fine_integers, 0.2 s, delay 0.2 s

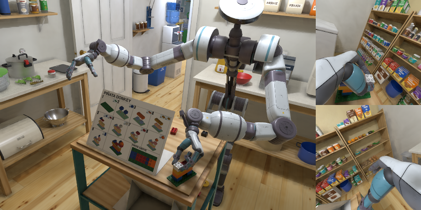R 679 -692 1146, 52 62 -59, 76 -65 0, 119, tips 21 -14 152, 30 130 154, 6 130 155. L 843 34 952, 78 -26 -57, -33 -95 -1, 13, tips 23 -34 153, 23 -80 154, 9 -56 79. Base. Camera 1573 312 1628, -78 -43 -45, -51 86 6
67877,-69185,114554,-22729,-10563,-11539,11900,2134,-1360,15191,2992,12960,15360,577,13028,15451,84300,3443,95228,26224,-4481,13844,1314,2319,-3436,15289,2346,-8012,15438,893,-5569,7903,0,0,0

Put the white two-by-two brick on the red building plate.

68032,-69192,114527,-22730,-10561,-11530,11900,2125,-1353,15192,2996,12954,15362,572,13023,15453,84359,3423,94172,26389,-4576,13749,0,2265,-5294,14736,2607,-6059,14861,894,-5490,7966,-1,6,0
